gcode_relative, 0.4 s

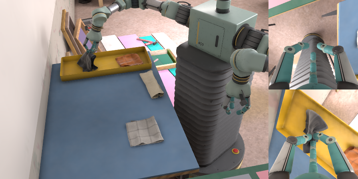R 456 -608 108, 30 -18 -94, -84 41 -35, 3, tips 0 -13 146, 10 2 147, -6 3 146. L 342 334 191, 0 0 -100, 97 -24 0, 27, tips 0 21 146, 18 -11 147, -19 -11 147. Base. Camera 1131 741 961, -46 -63 -62, -78 62 -5

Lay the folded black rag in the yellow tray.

T1 G91 G1 X-4.1 Y2.2 Z-3.4 A0.4 B-0.1 C0.0 S6.4
T2 G91 G1 X0.0 Y0.0 Z0.0 A0.0 B0.0 C0.0 S26.9
